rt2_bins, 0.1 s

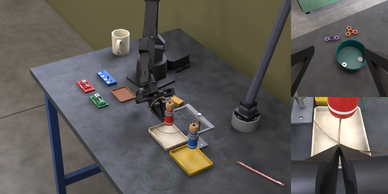R 262 -168 45, 19 70 -69, 98 -17 10, 0. L 304 516 285, 63 -46 -63, -63 -77 -7, 66. Camera 1191 846 1123, -52 -62 -58, -77 63 2

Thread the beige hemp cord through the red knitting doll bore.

0 127 120 129 125 129 128 255 128 128 128 128 128 128 0
